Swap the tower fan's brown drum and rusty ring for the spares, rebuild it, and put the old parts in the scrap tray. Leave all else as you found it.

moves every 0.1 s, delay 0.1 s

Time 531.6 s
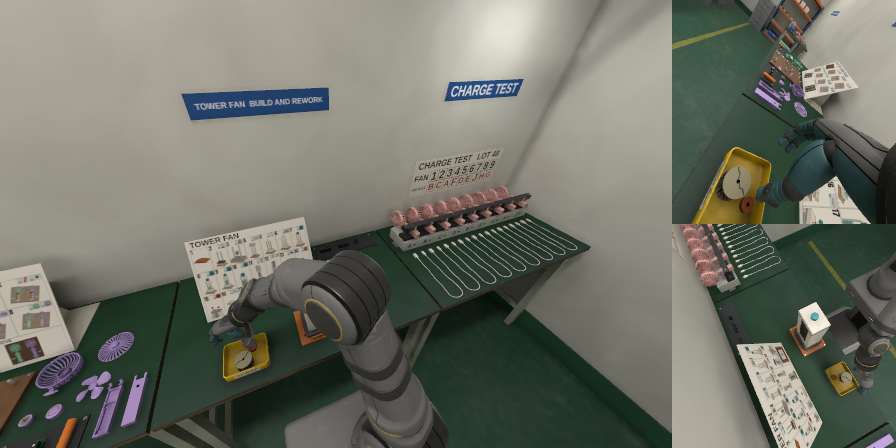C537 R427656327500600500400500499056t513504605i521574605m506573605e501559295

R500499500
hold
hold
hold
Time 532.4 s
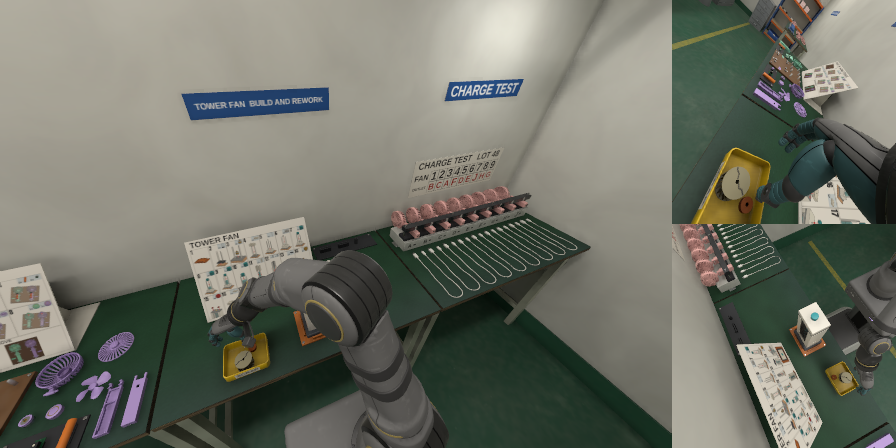C537 R426656327500600500400500499056t513504605i521574605m506573605e501559295

done
